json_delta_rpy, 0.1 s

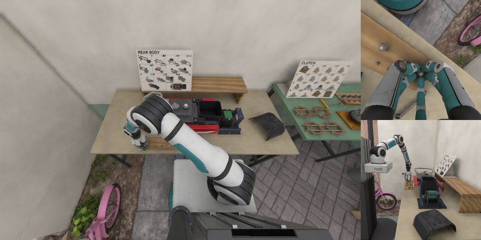R 358 480 23, 0 0 -100, 31 95 0, 22, tips 0 -19 147, 17 -6 146, 11 15 147, -11 15 147, -18 -6 147. Base. Head 0 57. Camera 12 191 906, 54 0 -84, 0 -100 0

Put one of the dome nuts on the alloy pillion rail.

{"arm": {"grip": 0.12, "thumb": {"thumb_x": 0.0, "thumb_y": 2.4, "thumb_z": -0.8}, "index": {"index_x": -1.3, "index_y": 0.2, "index_z": -0.1}, "middle": {"middle_x": -1.5, "middle_y": -0.9, "middle_z": -0.1}, "ring": {"ring_x": 0.7, "ring_y": -2.4, "ring_z": 0.0}, "little": {"little_x": 1.9, "little_y": 0.2, "little_z": -0.1}}}
